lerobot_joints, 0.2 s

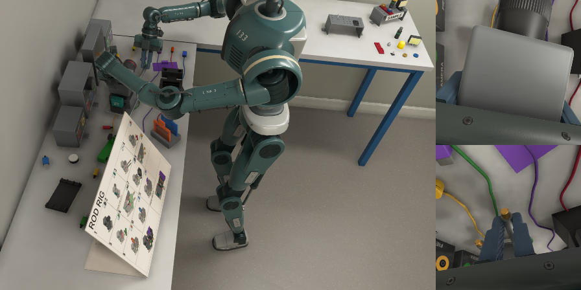R joints 11 51 -18 104 -107 77 132, 424 -274 53, 16 44 -88, -94 35 0, 13. L joints 70 -1 -77 50 -89 74 117, 518 -102 103, -15 -43 -89, -95 33 0, 82. Torso joints 494. Base. Camera 401 1108 1226, -15 -62 -77, -99 12 10
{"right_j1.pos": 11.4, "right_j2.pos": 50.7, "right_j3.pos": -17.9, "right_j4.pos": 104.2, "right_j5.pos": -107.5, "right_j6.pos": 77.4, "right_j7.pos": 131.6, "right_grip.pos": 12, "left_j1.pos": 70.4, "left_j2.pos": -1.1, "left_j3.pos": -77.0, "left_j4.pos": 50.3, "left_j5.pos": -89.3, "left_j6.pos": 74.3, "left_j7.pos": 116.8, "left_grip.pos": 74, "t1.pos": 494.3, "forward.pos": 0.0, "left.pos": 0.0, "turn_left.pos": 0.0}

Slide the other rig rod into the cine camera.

{"right_j1.pos": 12.7, "right_j2.pos": 49.5, "right_j3.pos": -19.1, "right_j4.pos": 104.1, "right_j5.pos": -108.5, "right_j6.pos": 77.7, "right_j7.pos": 132.5, "right_grip.pos": 0, "left_j1.pos": 69.9, "left_j2.pos": -1.4, "left_j3.pos": -77.2, "left_j4.pos": 49.6, "left_j5.pos": -89.4, "left_j6.pos": 73.9, "left_j7.pos": 116.2, "left_grip.pos": 62, "t1.pos": 494.0, "forward.pos": 0.0, "left.pos": -0.2, "turn_left.pos": 0.0}
